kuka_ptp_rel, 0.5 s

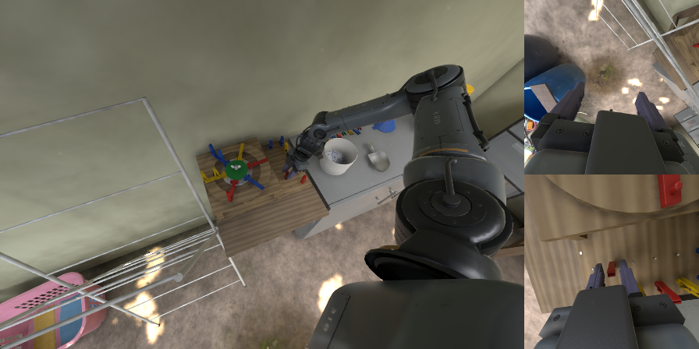R joints 61 83 -106 98 -32 6 44, 352 -466 52, 19 29 -94, 84 -54 0, 30. L joints 167 46 -126 128 -82 53 159, 320 250 554, 0 0 -100, 0 -100 0, 94. Torso joints 529. Base. Head -55 62. Camera 197 -53 836, 27 -39 -88, -82 -58 0

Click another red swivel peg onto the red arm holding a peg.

R: GRIP(0.2)
